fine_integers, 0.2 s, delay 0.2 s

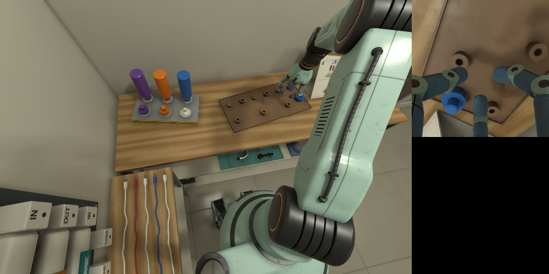R 460 -324 885, -1 1 -100, 100 4 -1, 34, tips 0 -25 146, 22 12 146, -22 13 146. Base. Head -14 64. Camera 32 195 1507, 42 -11 -90, -25 -97 0
46012,-32408,88517,-21668,-22535,-36,3407,0,-2484,14631,2180,1243,14624,-2171,1274,14650,0,0,0,-2509,11187

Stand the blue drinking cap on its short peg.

46222,-40795,88102,-21187,-23070,-21,3403,0,-2467,14627,2216,1253,14637,-2225,1312,14663,3,0,-1,-2509,11181
